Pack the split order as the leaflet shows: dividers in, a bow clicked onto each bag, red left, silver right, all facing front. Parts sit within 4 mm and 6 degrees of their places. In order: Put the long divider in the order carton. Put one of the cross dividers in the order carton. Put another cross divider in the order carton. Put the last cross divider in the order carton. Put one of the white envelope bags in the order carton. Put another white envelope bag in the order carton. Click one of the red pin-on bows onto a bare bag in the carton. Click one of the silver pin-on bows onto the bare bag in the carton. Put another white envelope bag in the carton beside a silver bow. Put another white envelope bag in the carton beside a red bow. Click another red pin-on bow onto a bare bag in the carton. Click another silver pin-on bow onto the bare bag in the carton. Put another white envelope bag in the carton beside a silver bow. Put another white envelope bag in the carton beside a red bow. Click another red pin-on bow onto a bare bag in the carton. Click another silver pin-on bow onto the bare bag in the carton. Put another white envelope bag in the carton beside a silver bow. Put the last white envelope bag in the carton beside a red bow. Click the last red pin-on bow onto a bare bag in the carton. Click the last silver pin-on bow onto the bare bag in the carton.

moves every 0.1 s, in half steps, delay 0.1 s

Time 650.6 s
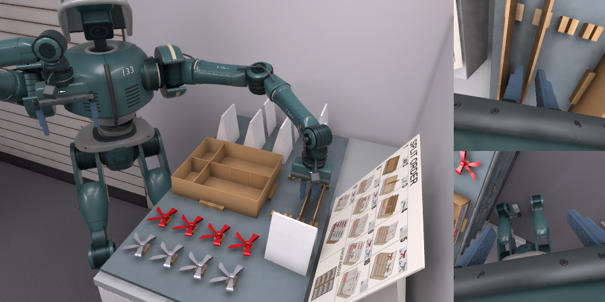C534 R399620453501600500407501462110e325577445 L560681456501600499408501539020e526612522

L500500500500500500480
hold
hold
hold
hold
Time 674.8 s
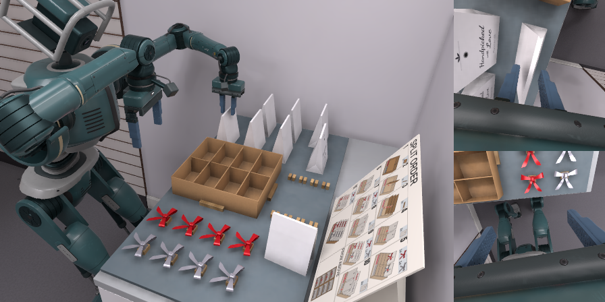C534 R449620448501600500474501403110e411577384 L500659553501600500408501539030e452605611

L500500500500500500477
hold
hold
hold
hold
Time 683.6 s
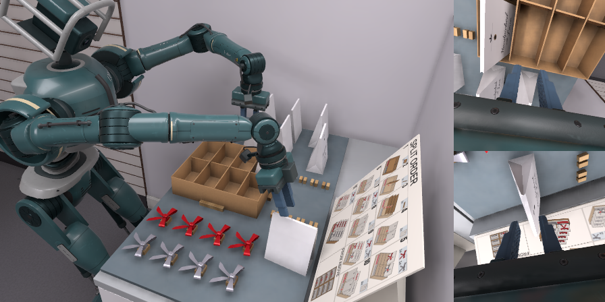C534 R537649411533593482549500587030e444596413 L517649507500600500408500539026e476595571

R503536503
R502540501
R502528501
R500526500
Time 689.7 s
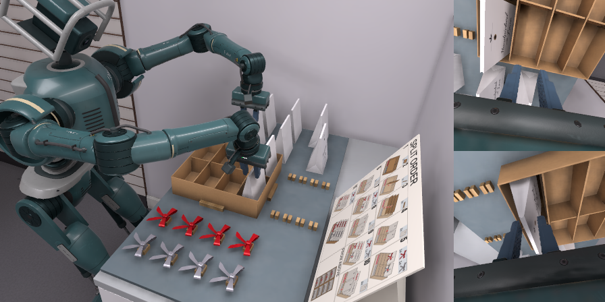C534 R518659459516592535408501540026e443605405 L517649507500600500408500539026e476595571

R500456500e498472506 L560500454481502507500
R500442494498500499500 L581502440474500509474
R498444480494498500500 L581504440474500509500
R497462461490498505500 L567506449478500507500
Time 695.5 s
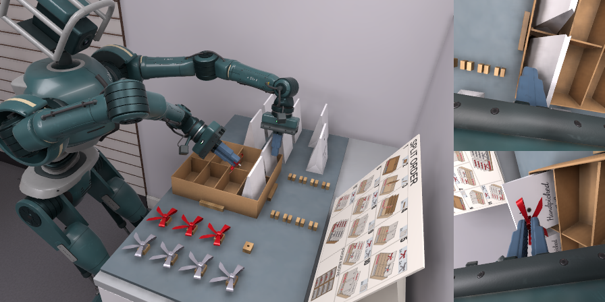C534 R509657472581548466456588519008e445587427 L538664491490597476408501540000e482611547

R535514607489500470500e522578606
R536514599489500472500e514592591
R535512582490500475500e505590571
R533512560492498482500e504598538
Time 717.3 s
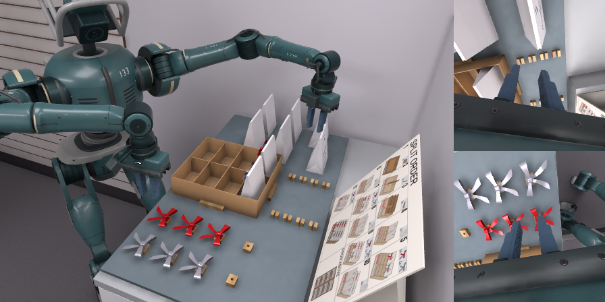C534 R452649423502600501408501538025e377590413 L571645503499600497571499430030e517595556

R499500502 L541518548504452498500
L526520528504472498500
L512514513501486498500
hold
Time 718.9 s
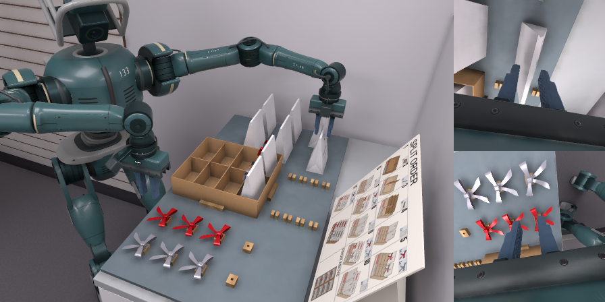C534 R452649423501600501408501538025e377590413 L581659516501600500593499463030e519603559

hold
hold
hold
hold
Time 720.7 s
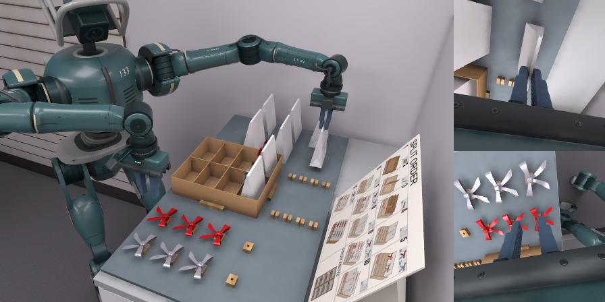C534 R452649423501600501408501538025e377590413 L581651516501600500593499464008e518600558

L498384499500502500500
L495386496500506500500
L487404491500516500500
L475428484501528498500
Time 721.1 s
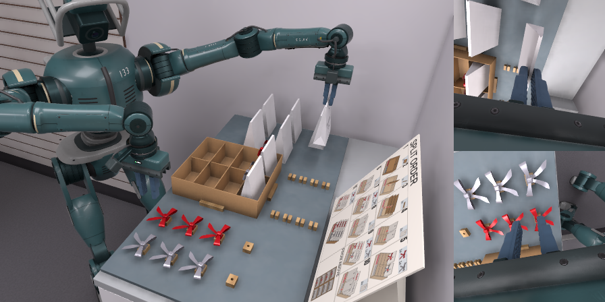C534 R452649423501600501408501538025e377590413 L581625516500600499592499461008e516589549

L461458477501544498500
L449480470502560501500
L442494466500568503500e493490539
L441500465499570502500
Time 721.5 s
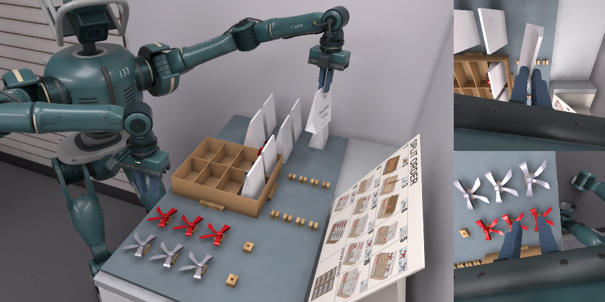C534 R452649423501600501408501538025e377590413 L573617512501600500577499436008e515586553

L439500464499570502500
L439500464500570500500
L439500464500570500500
L439498464499572502500
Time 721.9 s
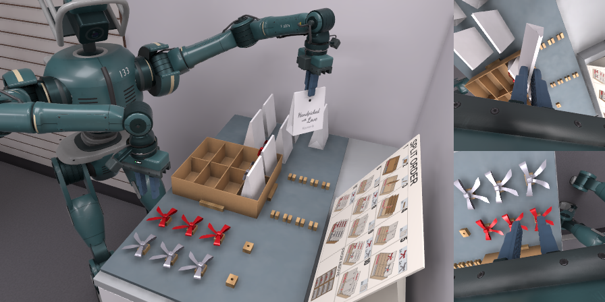C534 R452649423501600501408501538025e377590413 L561617504501600500535500406008e514586559

L439498464499572502500
L440500462500570500500
L440500462500570500500
L439500464502570501500e498494493
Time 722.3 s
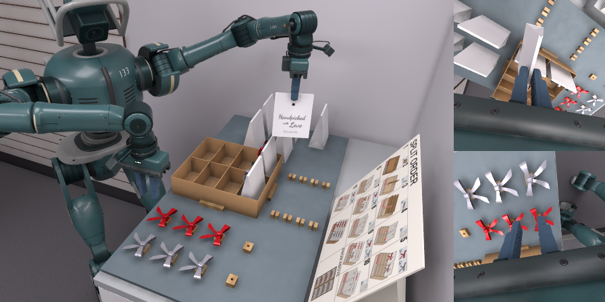C534 R452649423501600501408501538025e377590413 L548617497501600500483500401008e514586560

L439500464502570501500e497492492
L441498465499570502500e498492487
L441500465499572502500e499494486
L439500464500572500500
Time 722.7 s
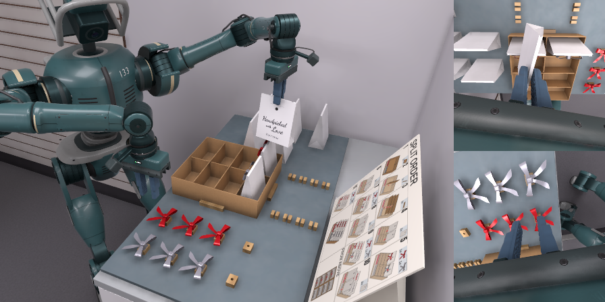C534 R452649423501600501408501538025e377590413 L535617489501600500436501423008e514585558

L439500464500570500500
L440498462500570500500
L442500463500570500500
L439500464500570500500
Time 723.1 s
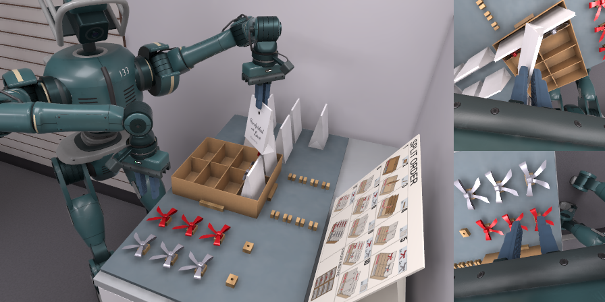C534 R452649423501600501408501538025e377590413 L522617481501600500406501465008e513584553

L439500464500570503500
L442502466500568503500e495492466
L451514471500558500500e495494475
L461526477500546500500
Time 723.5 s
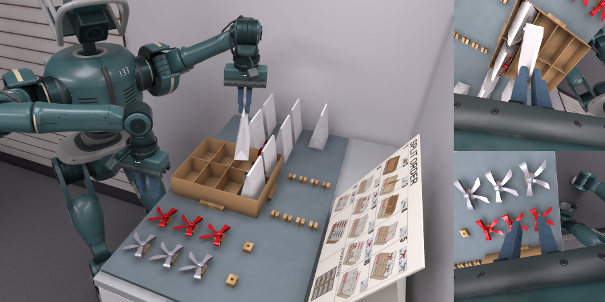C534 R452649423501600501408501538025e377590413 L509617474500600500401500516008e513583547

L476544485500530500500
L488558492499516502500
L495566496
L498566499
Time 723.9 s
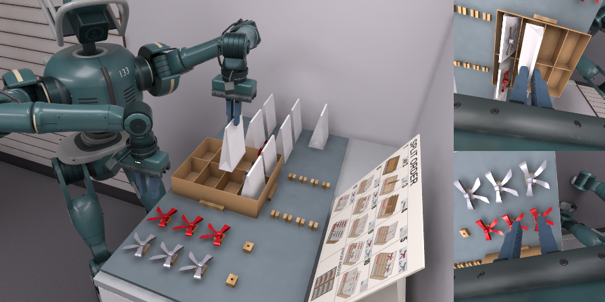C534 R452649423501600501408501538025e377590413 L503628470500600499408501540008e514587544

L500558500
L502544501
L500522500
hold
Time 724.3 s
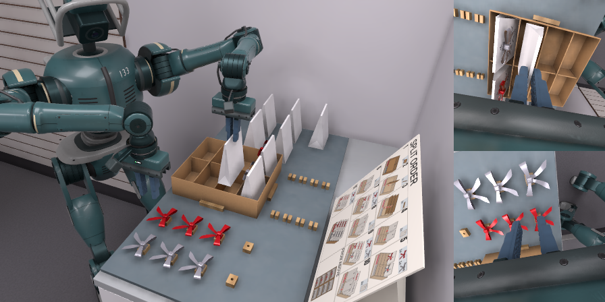C534 R452649423501600501408501538025e377590413 L503639470500600499408500540008e516591545

L500500500
hold
hold
L500508500501500498500
L502516501
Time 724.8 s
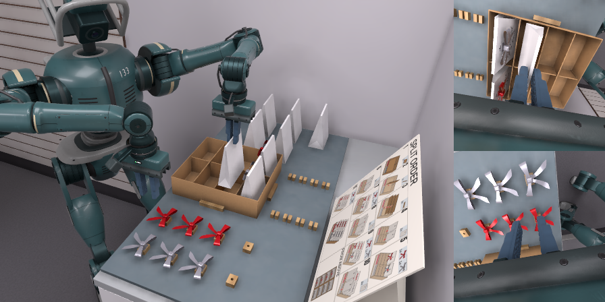C534 R452649423501600501408501538025e377590413 L503639470500600499408500540008e516591545

L500524500
L500530500e502504501
L500546500
L500558500
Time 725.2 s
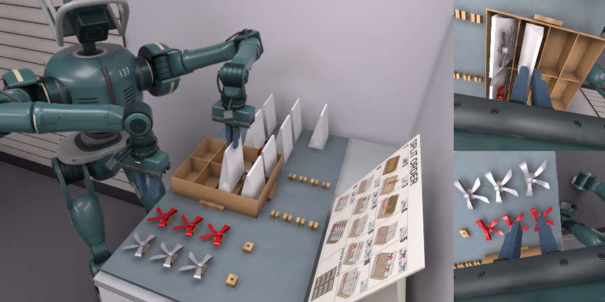C534 R452649423501600501408501538025e377590413 L503644470501600500408501540008e516592544

L499562502
L499552502
L499536502
L500520500500500500518
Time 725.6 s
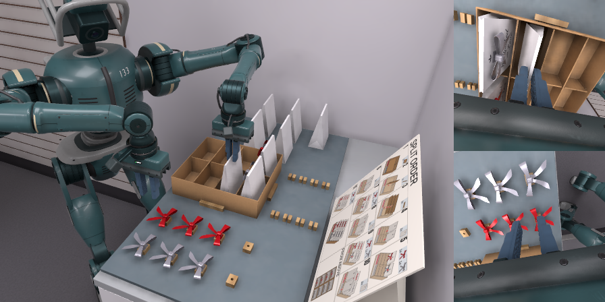C534 R452649423501600501408501538025e377590413 L503656470501600500408501540008e518596544

L500508500
hold
L500500500
hold
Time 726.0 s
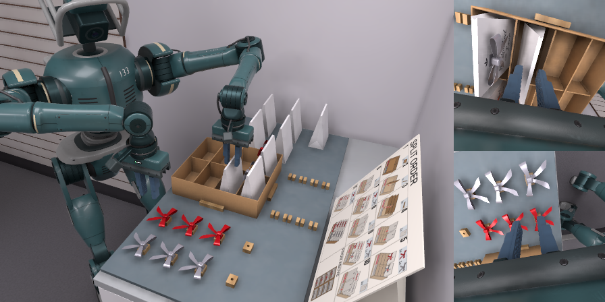C534 R452649423501600501408501538025e377590413 L503659470501600500408501540025e518598544

hold
L500490500
L502480501
L509466508
L520460517501500498505
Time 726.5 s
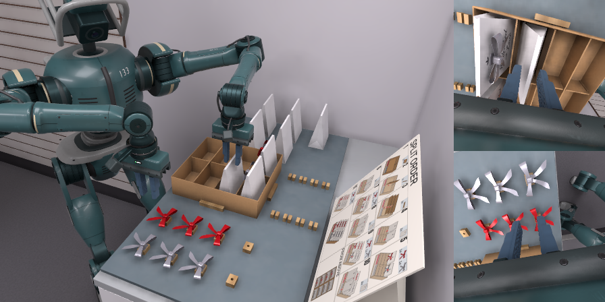C534 R452649423501600501408501538025e377590413 L503656471501600500408501540026e518596545

L540462537504500498500
L557470554507500498500e499494547
L574482571510500495500e499498560
L586492581511500493500
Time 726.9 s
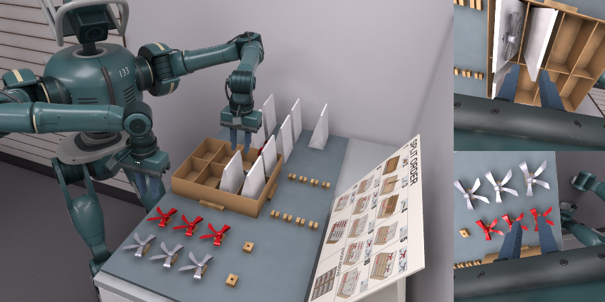C534 R452649423501600501408501538025e377590413 L511649477502600502408501540031e518595551

L590498585511500496500
L590498588511500496500
L590496588512500495500
L589496587512500495500
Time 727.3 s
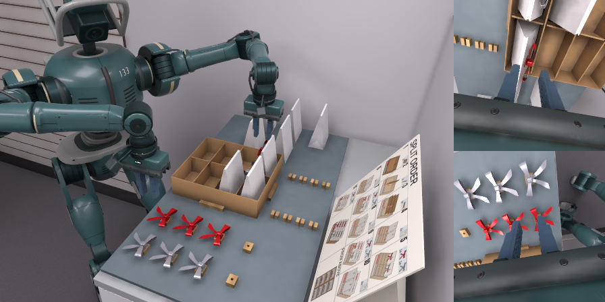C534 R452649423501600501408501538025e377590413 L532648497506599511408501540031e517600567

L590498585512498495500
L590498585512498495500e493510533
L592498587512500495500e492504528
L592496587511500493500e495506522
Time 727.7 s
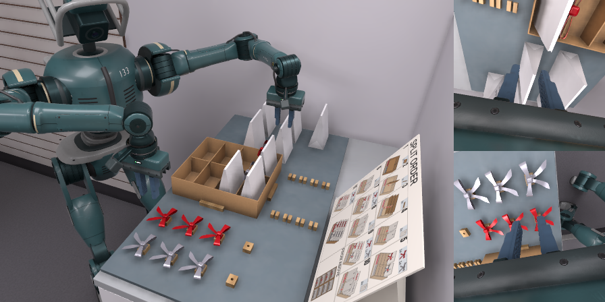C534 R452649423501600501408501538025e377590413 L549647513508598518408500539031e516602573

L592496587511500493500e497504513
L590498585512500495500
L590496585512500495500
L589498584511500493500
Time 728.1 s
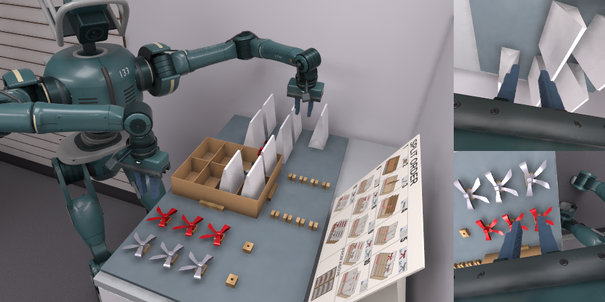C534 R452649423501600501408501538025e377590413 L570646533511596526408500539031e515603576

L582502576511500493500
L572508564510500495500
L552514544507502495500
L532516527504502495500
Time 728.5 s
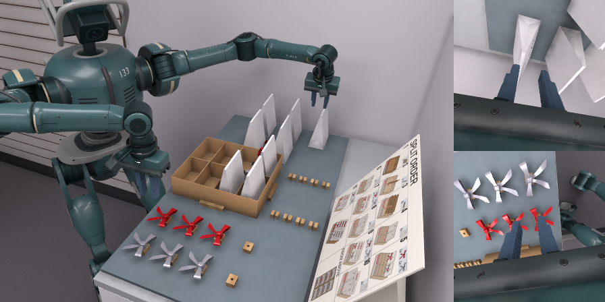C534 R452649423502600501408501538025e377590413 L585647547513594532408500538031e516603573

L516512512
L506504502501500498500
hold
hold
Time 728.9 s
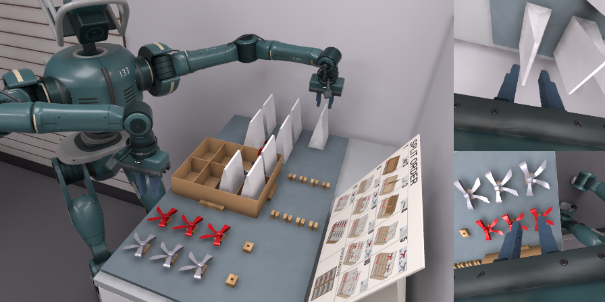C534 R452649423501600501408501538025e377590413 L589649551515593534408501539031e517604572

hold
L500518500
L500534500
L500536500
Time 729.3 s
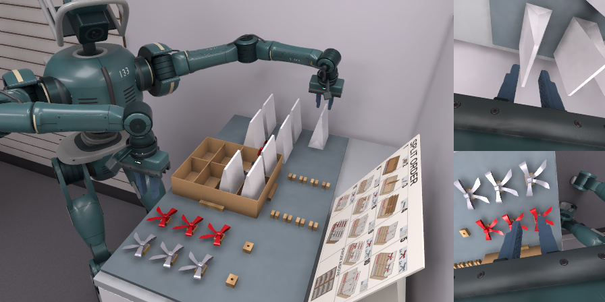C534 R452649423501600501408501538025e377590413 L589652551515593534408501539031e517604572

L500528500
L498526499
L500526500
L500516500
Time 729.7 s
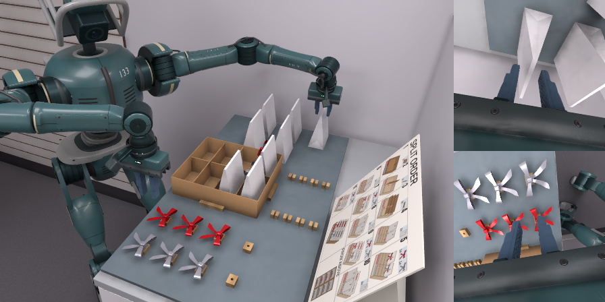C534 R452649423501600501408501538025e377590413 L589658551515593534408501539031e517606572

L500506500
hold
L500500500500502500477
hold
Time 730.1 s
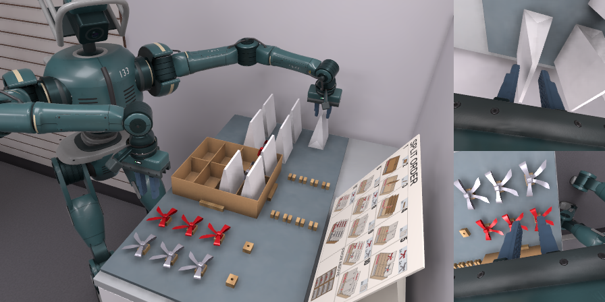C534 R452649423501600501408501538025e377590413 L589659551515593534408501539029e517607573

L500500500500500500500
hold
hold
hold
hold
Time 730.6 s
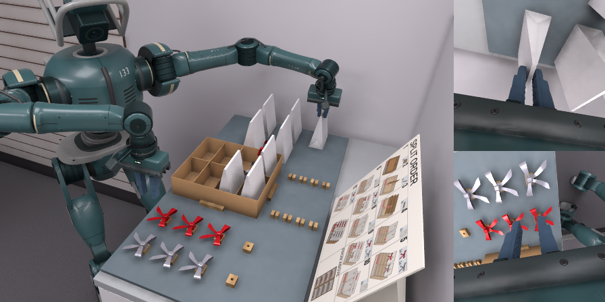C534 R452649423501600501408501538025e377590413 L589660551515593534408501539011e517607573

L500500500500500500490
hold
hold
L500500500500500500504
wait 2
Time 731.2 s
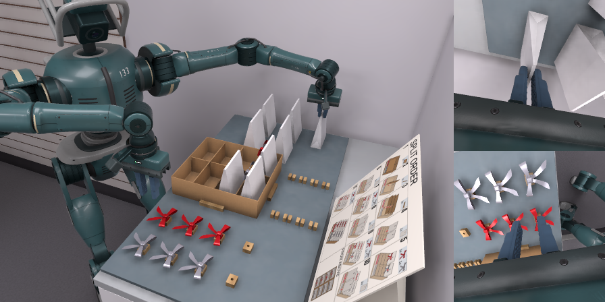C534 R452649423501600501408501538025e377590413 L589660551515593534408501539008e517607573

L500490500
L500478500
L501454498
L500430500e499470492
L500404500
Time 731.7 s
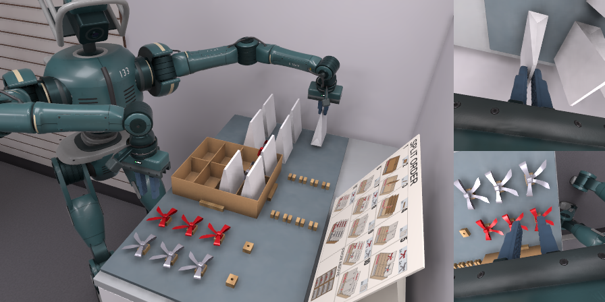C534 R452649423501600501408501538025e377590413 L589653551515593534408501539008e517604572

L498388499
L492388493
L482396487
L461418472
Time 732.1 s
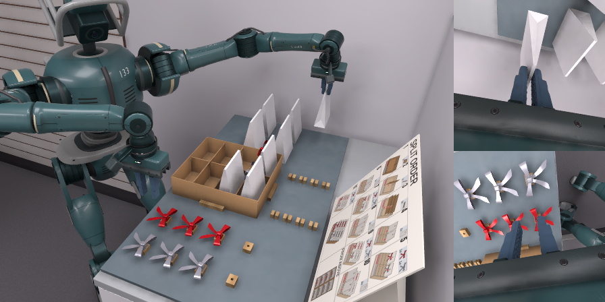C534 R452649423501600501408501538025e377590413 L588633550515593534408501539008e516598569

L440442454
L420464439e492486519
L408478429e486470517
L399488424e481456510
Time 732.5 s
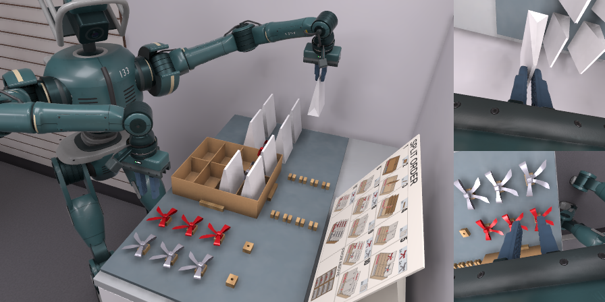C534 R452649423501600501408501538025e377590413 L574619540516593534408502539008e514591572

L398488423e482452500
L396488424e484456491
L398488423e486458480
L398490423e486460470
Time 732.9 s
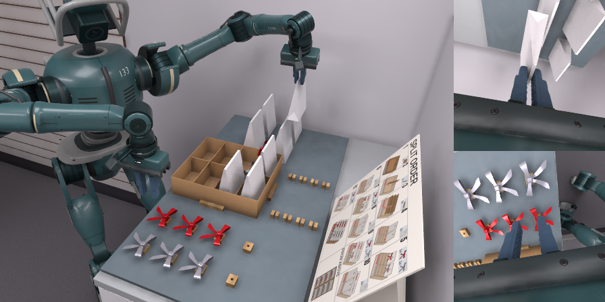C534 R452649423501600501408501538025e377589413 L556616526516592534408502539008e511584571

L398488423e487460463
L398488423e488462456
L399490424e488464450
L405496429e487468447
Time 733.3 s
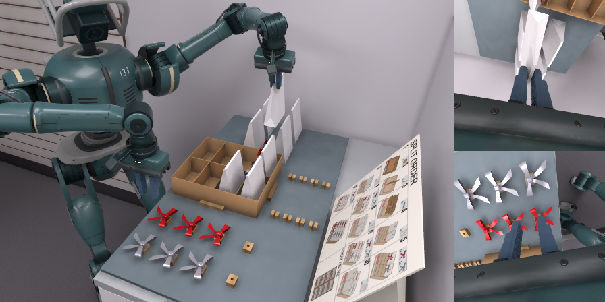C534 R452649423501600501408501538025e377590413 L534614511516592534408502539008e508575564

L416506436e488474450
L437524451
L458544469
L479564485
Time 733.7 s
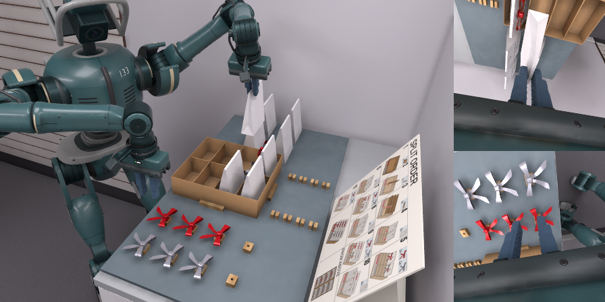C534 R452649423501600501408501538025e377590413 L517615498516592535408502539008e505570554

L492574493
L500576500
L500572500e511520496
L500560500
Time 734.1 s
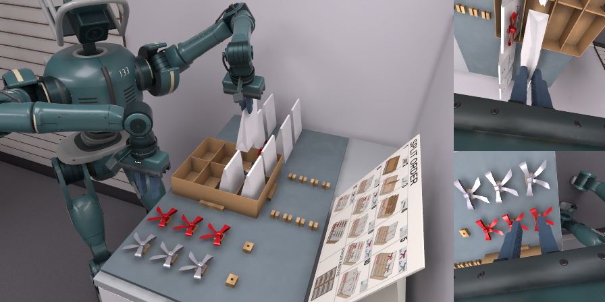C534 R452649423501600501408501538025e377590413 L515629496516593534408501539008e508574553

L500544500
L500524500
hold
L500500500
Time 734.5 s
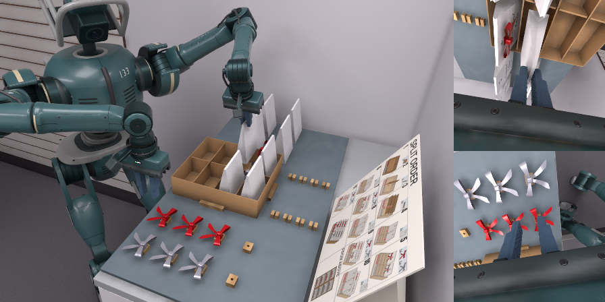C534 R452649423501600501408501538025e377590413 L515639496515593534408501539008e510577552

hold
L500500500
L499508502501500498500
L497516500
L497522500503500500500
